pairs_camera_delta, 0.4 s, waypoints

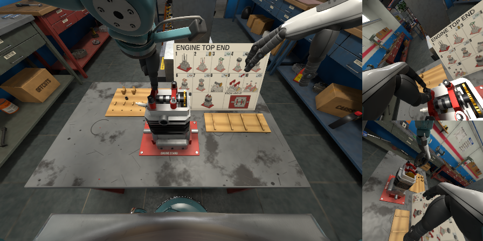R 217 -110 278, 0 58 82, -86 -41 29, 96, tips 16 -12 123, 21 105 124, 4 106 126. L -77 -108 335, 0 58 82, 35 77 -54, 8, tips 15 -30 124, 15 -63 125, 7 -43 74. Base. Head 0 55. Camera 494, 0 -57 -82

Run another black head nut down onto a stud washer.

R: position x=+0 y=+0 z=+0 grip=-1 thumb thumb_x=+0 thumb_y=+0 thumb_z=+1 index index_x=+0 index_y=+1 index_z=+0 middle middle_x=+0 middle_y=+0 middle_z=+0 | L: position x=+1 y=+0 z=+0 rotation rx=-0.1 ry=+0.1 rz=+0.2 grip=-4 thumb thumb_x=+0 thumb_y=-4 thumb_z=+0 index index_x=+0 index_y=+3 index_z=+1 middle middle_x=+0 middle_y=+0 middle_z=+0 | base forward=+0 left=+0 turn_left=+0.0 | head pan=-0.1 tilt=+0.1
